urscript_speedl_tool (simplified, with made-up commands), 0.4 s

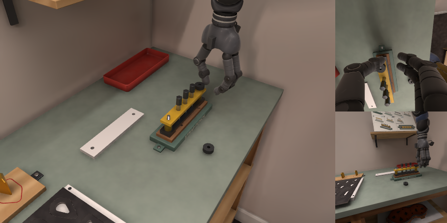R 151 442 696, 0 100 0, 71 0 -71, 31, tips 0 -28 176, 15 26 178, -15 26 178. Base. Camera 1403, 2 62 78, 100 -4 0

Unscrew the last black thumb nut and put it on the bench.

speedl(in_tool([-0.058, -0.055, 0.001, 0.00, 0.00, 0.00]), a=5)
rq_move(201)
set_thumb([0.000, -0.003, 0.000])
set_index([0.000, 0.000, 0.000])
set_middle([0.000, 0.000, 0.000])
set_base([0.000, 0.000, -0.003])
